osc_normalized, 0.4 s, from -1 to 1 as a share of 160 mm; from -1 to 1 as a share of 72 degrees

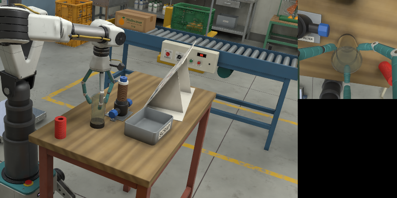R 454 -34 102, 0 0 -100, -32 -95 0, 55, tips 0 -36 199, 30 16 199, -29 16 199. Camera 1107 -1084 704, -35 84 -41, 89 43 12

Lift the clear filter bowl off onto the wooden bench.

[0.002, 0.005, 0.223, -0.004, -0.004, -0.323, 0.21, 0.000, -0.050, 0.001, 0.037, 0.021, 0.001, -0.042, 0.027, 0.001]
